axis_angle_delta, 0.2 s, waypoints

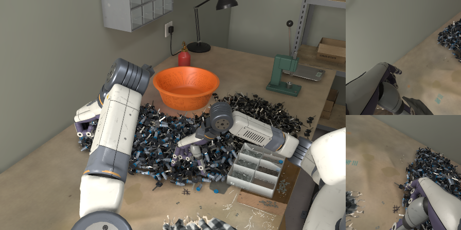R 524 -321 137, -12 21 -97, 99 -4 -13, 72, tips 15 -12 123, 15 106 124, 6 43 74, -10 40 67, -21 39 60. L 624 -33 402, 0 0 -100, -100 0 0, 72, tips 15 12 123, 15 -106 124, 6 -43 75, -10 -40 66, -21 -39 59. Base. Camera 142 476 908, 41 -74 -54, -87 -49 1

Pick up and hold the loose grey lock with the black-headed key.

right position: 2.4 1.9 -1.7; rotation: -1.00 0.01 0.00 3.2; gripper: 7.2; thumb: 0.0 0.0 0.0; index: 0.0 0.0 0.0; middle: 0.0 0.0 0.0; ring: 0.0 0.0 0.0; little: 0.0 0.0 0.0
left position: 0.0 0.0 0.0; gripper: 7.2; thumb: 0.0 0.0 0.0; index: 0.0 0.0 0.0; middle: 0.0 0.1 0.1; ring: 0.0 0.0 0.0; little: 0.0 0.0 0.0
